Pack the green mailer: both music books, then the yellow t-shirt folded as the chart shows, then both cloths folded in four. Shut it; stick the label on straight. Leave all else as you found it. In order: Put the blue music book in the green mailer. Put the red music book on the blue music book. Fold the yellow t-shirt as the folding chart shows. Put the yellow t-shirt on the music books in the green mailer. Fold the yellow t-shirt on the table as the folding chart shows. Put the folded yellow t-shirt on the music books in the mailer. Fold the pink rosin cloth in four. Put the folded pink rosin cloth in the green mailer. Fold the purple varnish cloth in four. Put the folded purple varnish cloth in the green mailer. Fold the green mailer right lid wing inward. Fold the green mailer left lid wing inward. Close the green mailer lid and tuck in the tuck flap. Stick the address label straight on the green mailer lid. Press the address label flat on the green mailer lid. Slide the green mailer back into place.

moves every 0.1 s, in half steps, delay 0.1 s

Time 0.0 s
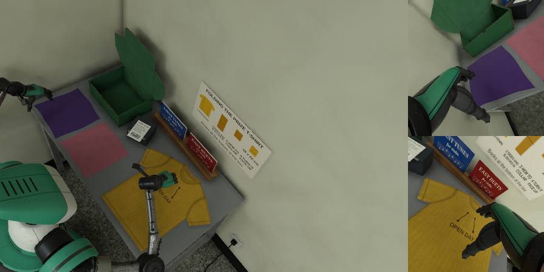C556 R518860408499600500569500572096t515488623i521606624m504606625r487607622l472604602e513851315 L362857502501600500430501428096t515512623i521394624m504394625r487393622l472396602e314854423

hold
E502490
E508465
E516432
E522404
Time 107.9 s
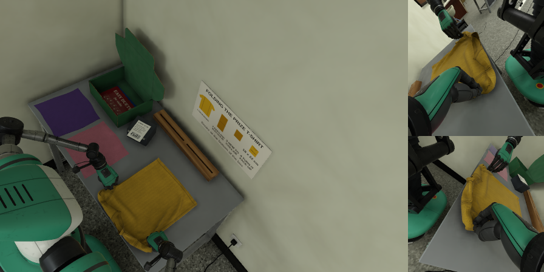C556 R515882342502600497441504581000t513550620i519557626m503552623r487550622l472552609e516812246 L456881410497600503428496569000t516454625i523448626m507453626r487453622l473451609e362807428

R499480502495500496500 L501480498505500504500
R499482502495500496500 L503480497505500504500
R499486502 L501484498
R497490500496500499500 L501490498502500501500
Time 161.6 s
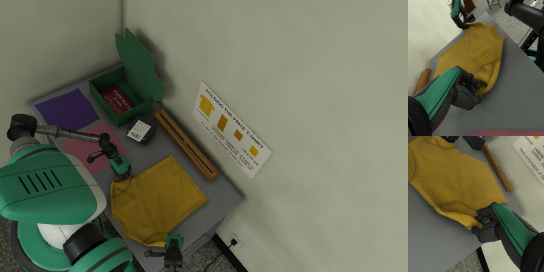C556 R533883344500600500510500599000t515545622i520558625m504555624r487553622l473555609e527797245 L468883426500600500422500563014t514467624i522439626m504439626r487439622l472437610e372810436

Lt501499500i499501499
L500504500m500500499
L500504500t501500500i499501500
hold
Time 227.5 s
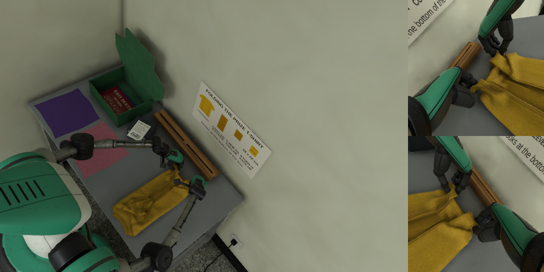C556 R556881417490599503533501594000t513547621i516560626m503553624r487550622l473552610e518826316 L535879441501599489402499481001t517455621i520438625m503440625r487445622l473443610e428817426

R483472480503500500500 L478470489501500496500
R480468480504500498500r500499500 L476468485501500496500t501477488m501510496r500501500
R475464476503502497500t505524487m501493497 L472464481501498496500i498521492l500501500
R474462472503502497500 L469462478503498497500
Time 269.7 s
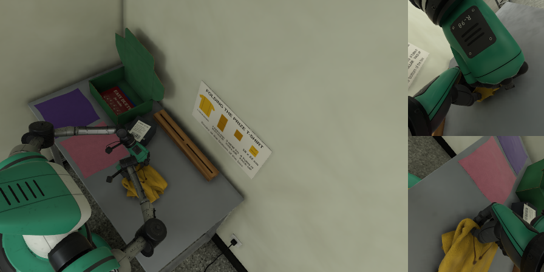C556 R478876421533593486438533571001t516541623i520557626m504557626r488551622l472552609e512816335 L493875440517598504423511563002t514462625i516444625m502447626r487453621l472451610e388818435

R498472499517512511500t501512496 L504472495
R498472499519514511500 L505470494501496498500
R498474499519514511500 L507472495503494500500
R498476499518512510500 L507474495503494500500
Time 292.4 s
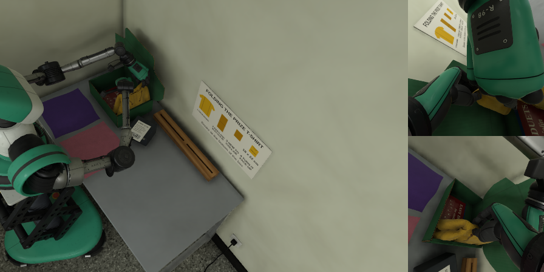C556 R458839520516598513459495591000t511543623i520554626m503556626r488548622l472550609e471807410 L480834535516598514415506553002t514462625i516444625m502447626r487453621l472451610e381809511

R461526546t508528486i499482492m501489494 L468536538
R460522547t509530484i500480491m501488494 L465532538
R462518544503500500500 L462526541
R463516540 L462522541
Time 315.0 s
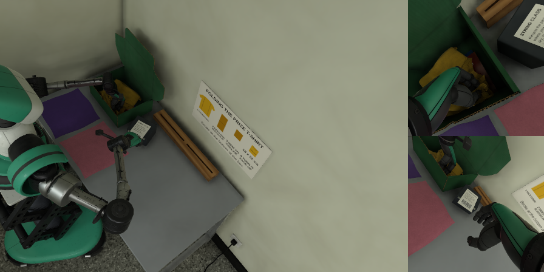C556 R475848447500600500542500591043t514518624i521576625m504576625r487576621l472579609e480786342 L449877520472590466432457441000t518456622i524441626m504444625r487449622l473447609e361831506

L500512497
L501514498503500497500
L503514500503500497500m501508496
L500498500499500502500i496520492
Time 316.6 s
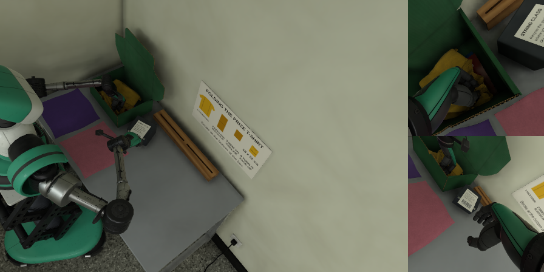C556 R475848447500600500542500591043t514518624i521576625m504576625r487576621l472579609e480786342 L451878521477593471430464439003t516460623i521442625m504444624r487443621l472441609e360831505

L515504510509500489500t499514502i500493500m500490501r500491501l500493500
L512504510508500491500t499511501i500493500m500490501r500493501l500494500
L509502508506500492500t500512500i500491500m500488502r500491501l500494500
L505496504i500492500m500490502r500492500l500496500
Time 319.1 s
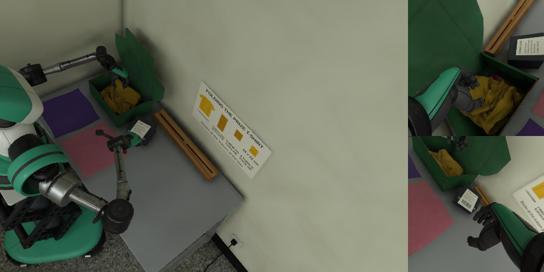C556 R475848447500600500542500591043t514518624i521576625m504576625r487576621l472579609e480786342 L454846538489599489405486473030t515475624i521431625m504430625r488430621l473428609e359820515

R491500535500488500500 L506500502504510498500t500502500i500498500m500499500r500498500l500498500
R487500552500484500500 L510502503505516497500
R484500565500480500500 L512504505508520497500t500502500i500498500m500498500l500498500
R480500575500476500500 L515502505508524497500r500499500
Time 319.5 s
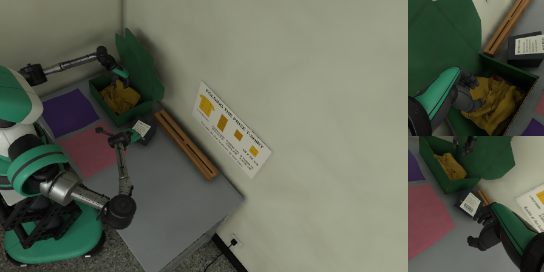C556 R473849457500600500532500595043t514518624i521576625m504576625r487576621l472579609e484787351 L456847539489599495402489482033t515477624i521429625m504429625r488428621l473426609e360820515

R477500583500474500500m500499500 L515502505510526495500t500502500i500498500m500498500r500499500
R476500587500472500500e515500587 L516502506510526495500r500499500l500499500
R475502591501470498500e510498590 L517504504510528495500t501502500m500498500r500498500l500498500
R476502593501470498500 L517504504510530495500i500499500
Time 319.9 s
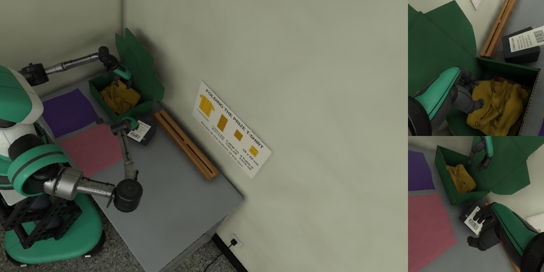C556 R468849472500600499515501599043t514518624i521576625m504576625r487576621l472579609e487788369 L459847540492600502400492498037t514479624i521427625m504427625r488427622l473425609e362819515

R476502593502470501500t501501500l500499500 L517504504510530495500t500502500i500499500r500498500
R477502588502472501500t501500500i500499500 L517506504511528496500i500499500l500499500
R477502583501474498500 L519508503510526498500t500501500
R478504578501474498500 L521512503508528499500
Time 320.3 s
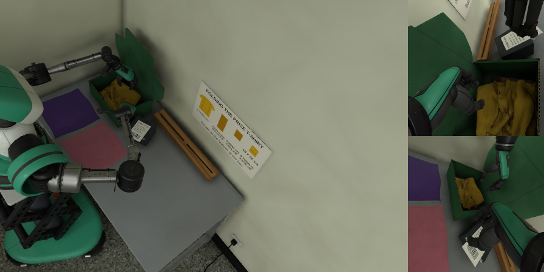C556 R463850491500600499494501600042t515518624i521576625m504576625r487576621l472578609e485789388 L463849542496599511402494518040t515480624i521426625m504426625r488425622l473423609e366817515

R479508580501474498500 L524516502510528501500
R478512581503474497500e471510580 L527524499510530503500
R478516581504474495500e465512578 L528532498512530505500
R482518571504478495500 L527536496512526505500
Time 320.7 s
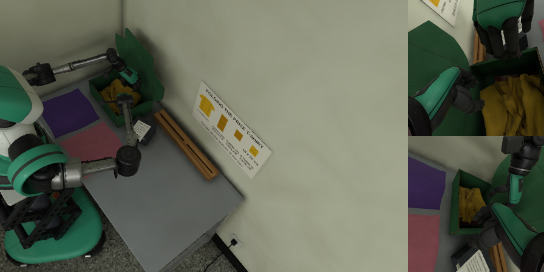C556 R458852508501600500476500597042t515518624i521575625m504576625r487576621l472578609e479792405 L468853542497598518408490538040t515480624i521426625m504426625r488425622l473423609e373814513

R485522555504482498500 L522538495510522503500
R489526535504488498500 L514536496506514502500
R496534517501494498500 L508538497502508501500
R499542507501496498500 L504538498502504501500
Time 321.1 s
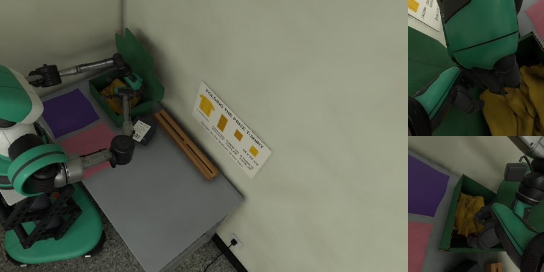C556 R455857518503600502464499593042t515518624i521575625m504576625r487576621l472578609e472796413 L472861542498597524414486549040t515480624i521426625m504426625r488425622l473423609e379813510

R500548503 L503538497
R499550502 L500536500
R499546502 L500534500
R500540500 L498532499
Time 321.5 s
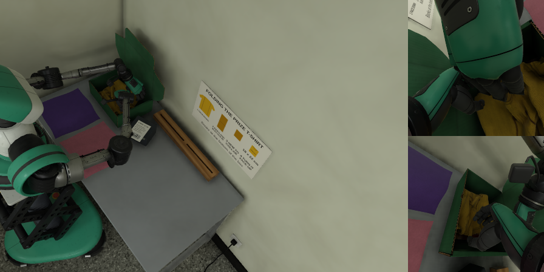C556 R455867519503600502463499593042t515518624i521575625m504576625r487576621l472578609e470802415 L473869542497597525415485550040t515480624i521426625m504426625r488425622l473423609e381814508

R501536498 L498532499
R500532500500498500500e490510505 L500530500
R500530500 L500528500
R500526500 L500524500
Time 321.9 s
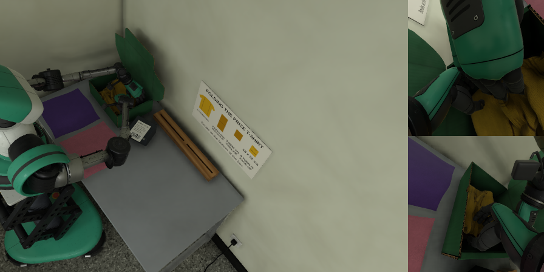C556 R455875519503600502462499593042t515518624i521575625m504576625r487576621l472578609e468805416 L473876542497597525415485550040t515480624i521426625m504426625r488425622l473423609e382815506

R501524498 L498522499
R500518500 L500516500
R498512499 L500512500
hold
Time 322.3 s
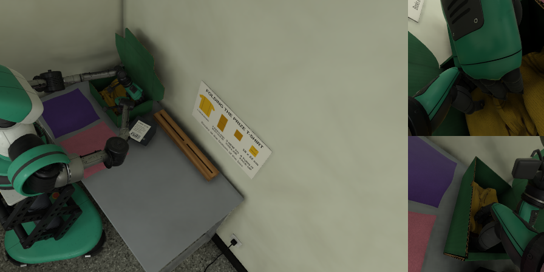C556 R455879519503600502463499593042t515518624i521575625m504576625r487576621l472578609e466807416 L473880542498597525415485550040t515480624i521426625m504426625r488425622l473423609e383815505

R500502500 L500502497500502500500
hold
L500500500
hold
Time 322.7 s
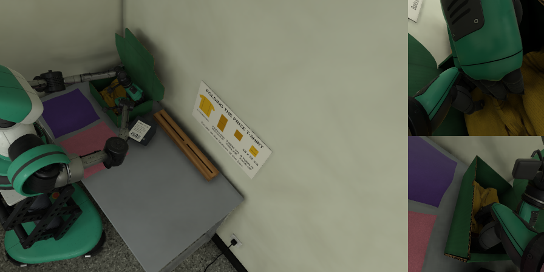C556 R455879519503600502462499593042t515518624i521575625m504576625r487576621l472578609e466807416 L473880542498597525415485551040t515481624i521426625m504426625r488425622l473423609e384815504

hold
R500502500r500498500l500498500 L500502500r500502500l500502500
Rt500505500i500497500m500499500r500494500l500494500 L499506502t500494500i500503500m500501500r500506500l500506500
R499504502t500502500i500498500m500498500r500498500l500498500 L499506502t501487498i500506499m500503500
Rt500504500i500498500r500495500l500496500 L496508502t502478495i500511498m500505499
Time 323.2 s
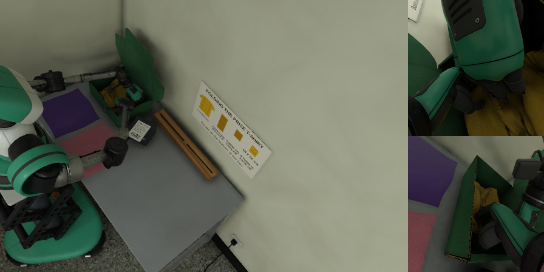C556 R455880519503600502462499593038t515521624i521573625m504575625r487572621l472574609e466807417 L473881542498597525415485551035t514477624i521428625m504427625r488430622l473428609e384815504

R499502502t501514497i500493499m500495499r500496500l500497500 Lt504469490i500516496m500509498r500503500l500503500
R499500502t500504500i500495500m500495500r500495500l500495500 L496506502t504474490i500514496m500509497r500504500l500504500
R499500502t499502500i500496500m500495500r500497500 Lt504482493i500511497m500508498r500505500l500505500
R499500502t499499501i500497500m500496500r500495500l500495500 L496502502t502493498i499508499m500505500r500505500l500505500
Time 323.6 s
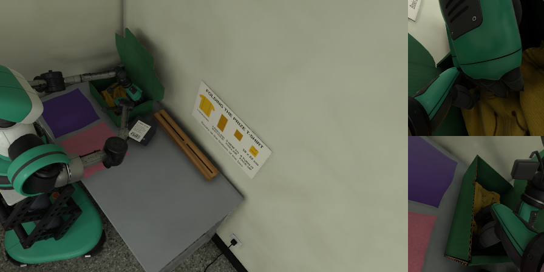C556 R455880520503600502463499593027t516527624i521569625m504569625r487568621l472570609e465807417 L472881542498597525415485551002t516455618i521439623m504437622r488434622l473432609e384816504

R499500502i500496500m500495500 L496502502t502489496i499511497m500504500r500504500l500504500
R497500503t500503500i500496500m500495500r500495500l500495500 L495502503t503486494i499513496m500505499r500504500l500504500
Rt500503500i500496500m500496500r500496500l501496500 L495502503t503484493i500514496m500506499r500504500l500504500
R499500504t500506500i500496500m500495500r500495500l501494500 L493502502
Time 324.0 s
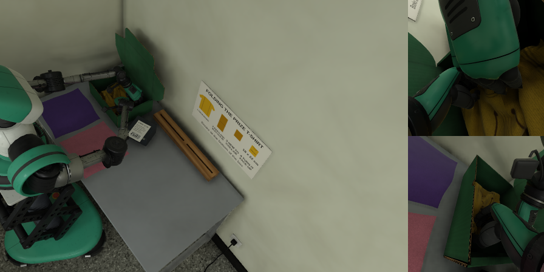C556 R454880520503600502463499593019t515530624i521564625m504563625r487562621l472563609e465808417 L472881543498597525415485551000t515455619i521439624m504440624r488440622l473438609e383816505

Rt500503500i500496500m500495500r500496500 L493504502t503483492i499516495m500506498r500503500l500503500
Rt500503500i500496500m500495500 L493504502t503482491i499517494m500507498r500503500l500503500
Rt500503500i500495500 Lt503482492r500503500
Lt503483492l500502500
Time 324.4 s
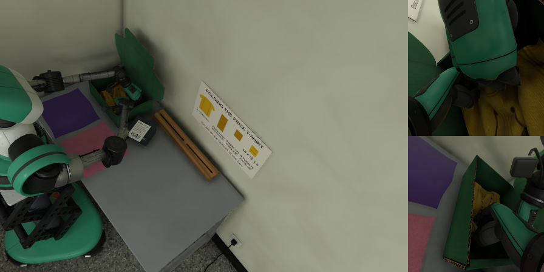C556 R454880521503600502462499593010t515534624i521559626m504558625r487558621l473560609e465808418 L471881543498597525415485551000t516455620i521439625m504441624r488443622l473442609e382816505

Rt500504500i500495500m500496500r500497500l500497500 Lt503482491i499518494m501507497r500502500
Rt500504500i500495500m500495500r500495500l500495500 Lt503480490m501508497r500502500l500502500
R499500502i500494500l500495500 L494506500i499519493
Rt500504500i500494499m500495500r500495500l500495500
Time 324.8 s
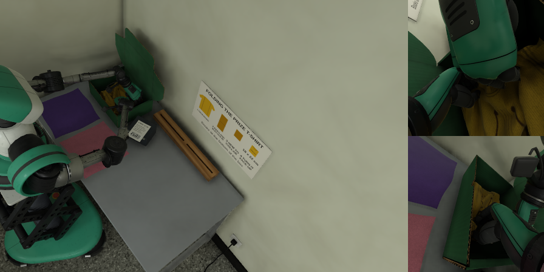C556 R454880521503600502463499593002t515537624i521555626m504553625r487554622l473555609e465808418 L471881543498597525415485551000t516455620i521439625m504442625r488445622l473443609e382816505

Rt500504500i500493499m500495500r500495500l500495500 Lt503479490m500508497r500501500l500501500
Rt500505500i500493499m500495500r500495500l500495500 Lt503479489
Rt500506500m500495500r500495500 L494506500i498520492r500501500l500501500
Rt500507499i499496498m500498499 Lt503478489m501509496r500501500
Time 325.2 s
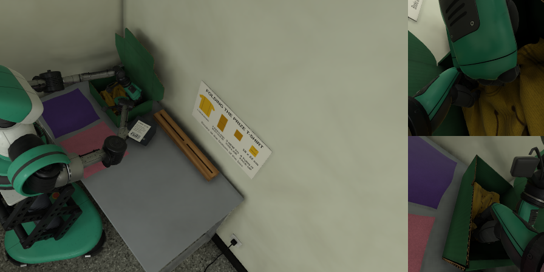C556 R454880521503600502463499593000t515537626i522551626m504549626r487548622l472550609e464808418 L471881543498597525415486551000t516455621i522439625m504442625r488446622l473444609e382816505

Rt502518493i498490496m501495497 Ll500501500
Rt504530486i497483493m501491495 Lr500501500
Rt505537481i497478490m501488494
Li497521492
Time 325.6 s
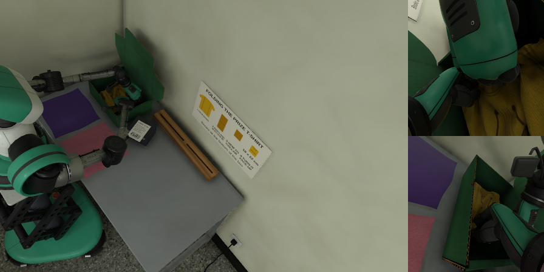C556 R454880521503600502462499593000t514540625i524550626m504550626r487547622l473549609e464808418 L471881543498597525415486551000t517454621i523439626m504442625r487447622l473445609e382816505

hold
Lr500501500
Lt503477488m500509496l500501500
hold
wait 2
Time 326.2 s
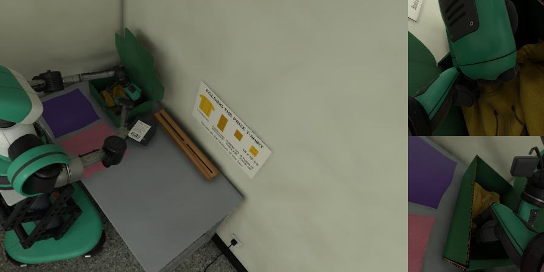C556 R454880521503600502462499593000t514540625i522550626m503549626r487547622l473549609e464808418 L471881543498597525415485551000t515455621i520439626m504443625r487448622l473446609e382816505

R500496500 L496502502
R500492500501500498500 L496498502500500500500
R500488500 L496490502498500499500
R499484502501500498500 L497484500
R496480502503500497500 L500478500498500496500t503480490i500520492
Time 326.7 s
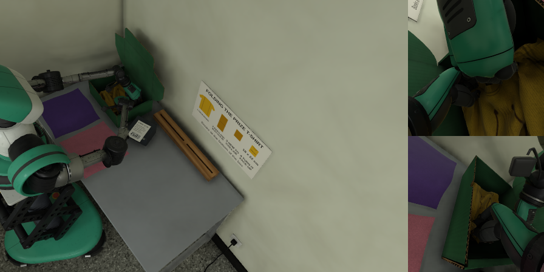C556 R454878521504600503462499593000t514540625i522550626m503549626r487547622l473549609e466806417 L470880543499597524415486551000t515455621i520439626m504443625r487448622l473446609e380817506

R497478500 L500476500498500496500t502487495i500516495m501506498
R497476500503500497500 L499472502498500496500t501494498i500512497m501504499
R496472502503500497500 L500470500498500496500m500504498r500501500
R493466502503502497500 L499464502497502495500t501491497i499512496m500505498l500501500
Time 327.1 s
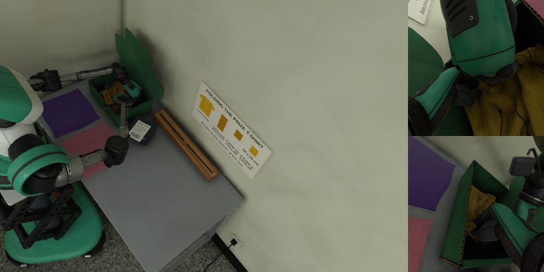C556 R454874521506600505463498593000t514540625i522550626m503549626r487547622l473549609e468804416 L470875543501597523415489551000t516456622i521440626m504443626r487448622l473446609e378817508

R490460502504502495500e515470495 L497456503497502495500
R487454500504502495500 L496448505498500493500e480492517
R483448501504504495500 L496446505497500492500r500501500e479492519
R483448501504504495500 L496444505497500492500
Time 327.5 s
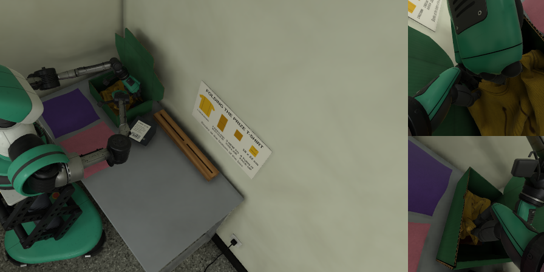C556 R452865522509599507464496593000t514540625i522550626m503549626r487547622l473549609e471797415 L470865544506597522415494552000t516457623i521441626m504443626r487449622l473447609e374816511

R483450501504504495500 L496446505497500492500
R486452501504504495500 L496448505498500493500
R486458501 L496456505497500495500
R489468501503502497500 L497466503497500495500
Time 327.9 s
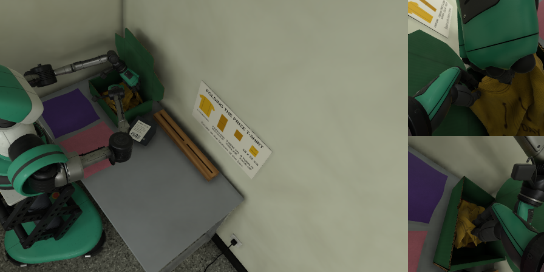C556 R448854522512599510467495594000t514540625i522550626m503549626r487547622l473549609e473792415 L469854545512597519415500552000t516457623i521441626m504443626r487449622l473447609e371815513

R492478501 L499474502
R497488500 L499488502
hold
R500498500
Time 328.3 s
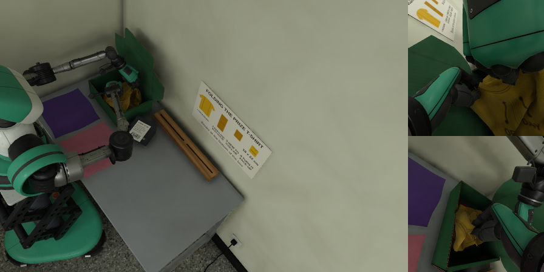C556 R447851522513599511467494594000t514540625i522550626m503549626r487547622l473549609e473791414 L469850545513597519415502552000t516457623i521441626m504443626r487449622l473447609e370815514

hold
hold
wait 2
R498490499503500500500 L501488498
R497480497 L501476498500502497500
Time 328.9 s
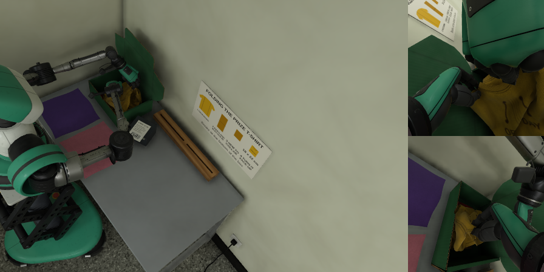C556 R447850522513598512467493594000t514540625i522550626m503549626r487547622l473549609e473791414 L469849545513597519415502552000t516457623i521441626m504443626r487449622l473447609e370814514

R495468496 L501464498
R494464495 L500458497500500497500
R492456494e505472497 L500450497
R492452494500500497500 L501446498497500497500
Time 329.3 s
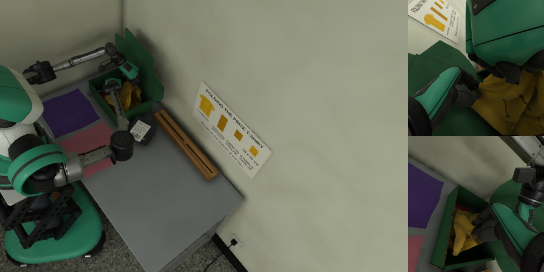C556 R446843521513598512467493594000t514540625i522550626m503549626r487547622l473549609e474787413 L469842545515597519415503553000t516457623i521441626m504443626r487449622l473447609e370812515

R492446494 L503438497
R491444492 L503438497497502497500
R491440492 L503434497500502497500
R491440492501500498500 L503434497500500497500
